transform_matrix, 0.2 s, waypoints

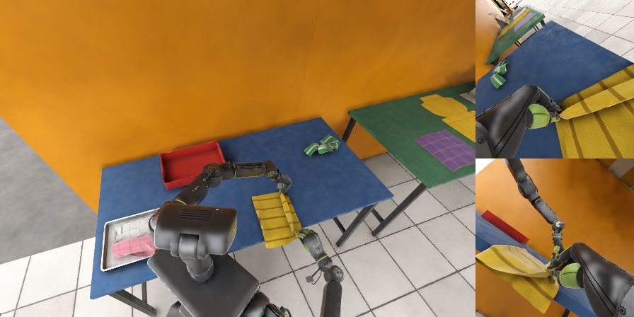R 480 -121 834, 33 74 -59, 25 53 81, 0, tips 15 50 122, 24 56 127, 2 49 126, -12 47 122, -28 49 109. L 644 76 829, -13 -1 -99, -83 54 10, 0, tips 13 -44 125, 23 -51 126, 9 -54 128, -13 -47 122, -28 -49 110. Base. Camera -52 -202 1909, 51 44 -74, 64 -77 -2
right matrix: -0.911 0.247 0.329 0.480 0.411 0.530 0.741 -0.121 0.009 0.811 -0.585 0.834; gripper: 0.000; thumb: 0.015 0.050 0.122; index: 0.024 0.056 0.127; middle: 0.002 0.049 0.126; ring: -0.012 0.047 0.122; little: -0.028 0.049 0.109
left matrix: -0.536 -0.835 -0.126 0.644 -0.840 0.542 -0.013 0.076 0.079 0.099 -0.992 0.829; gripper: 0.000; thumb: 0.013 -0.044 0.125; index: 0.023 -0.051 0.126; middle: 0.009 -0.054 0.128; ring: -0.013 -0.047 0.122; little: -0.028 -0.049 0.110
base: 0.000 0.000 0.000

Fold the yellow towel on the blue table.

right matrix: -0.911 0.248 0.329 0.483 0.412 0.530 0.741 -0.123 0.010 0.811 -0.585 0.830; thumb: 0.019 0.077 0.106; index: 0.019 0.032 0.116; middle: 0.005 0.037 0.119; ring: -0.012 0.048 0.122; little: -0.028 0.050 0.109
left matrix: -0.537 -0.834 -0.126 0.646 -0.840 0.542 -0.012 0.074 0.079 0.100 -0.992 0.827; thumb: 0.020 -0.083 0.104; index: 0.018 -0.028 0.114; middle: 0.005 -0.039 0.119
